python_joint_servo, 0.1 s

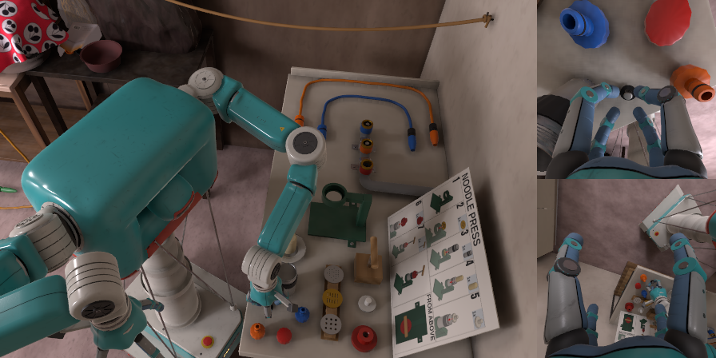R joints 127 92 -90 118 -53 102 142, 328 -329 376, 0 0 -100, 0 100 0, 126, tips 0 -73 123, 72 0 123, 0 72 123, -72 0 123. L joints 91 16 -92 85 -93 74 32, 413 -17 31, 5 6 -100, 55 -83 -2, 30, tips 0 22 123, 22 0 123, 0 -22 123, -22 0 123. Torso joints 402. Base. Camera 659 -439 1147, -32 54 -78, 85 52 1
right.servo_j([2.211, 1.612, -1.568, 2.052, -0.934, 1.775, 2.484])
right.gripper.move(0.126)
right.move_thumb(0.000, -0.073, 0.123)
right.move_index(0.072, 0.000, 0.123)
right.move_middle(0.000, 0.072, 0.123)
right.move_ring(-0.072, 0.000, 0.123)
left.servo_j([1.593, 0.273, -1.612, 1.491, -1.628, 1.292, 0.559])
left.gripper.move(0.030)
left.move_thumb(0.000, 0.022, 0.123)
left.move_index(0.022, 0.000, 0.123)
left.move_middle(0.000, -0.022, 0.123)
left.move_ring(-0.022, 0.000, 0.123)
torso.move(0.402)
base.move(0.000, 0.000, 0.000)

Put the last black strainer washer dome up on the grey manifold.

left.servo_j([1.568, 0.256, -1.631, 1.468, -1.651, 1.270, 0.556])
left.move_thumb(0.000, 0.021, 0.123)
left.move_index(0.021, 0.000, 0.123)
